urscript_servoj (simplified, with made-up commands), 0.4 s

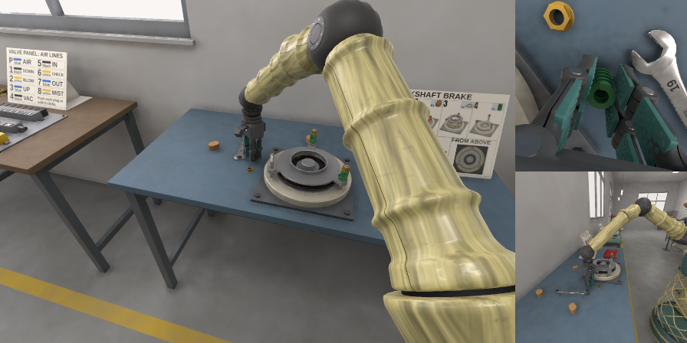R joints 119 8 11 67 -18 -55 85, 943 -238 33, 0 -1 -100, 97 25 -1, 21. Torso joints 568. Base. Camera 133 -24 608, 75 -22 -62, -28 -96 0
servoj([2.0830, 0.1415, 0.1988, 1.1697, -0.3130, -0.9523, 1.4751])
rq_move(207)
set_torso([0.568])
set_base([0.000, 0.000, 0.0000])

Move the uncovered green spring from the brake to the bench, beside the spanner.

servoj([2.0781, 0.1404, 0.1982, 1.1706, -0.3122, -0.9454, 1.4747])
rq_move(255)
set_base([0.000, 0.000, -0.0002])
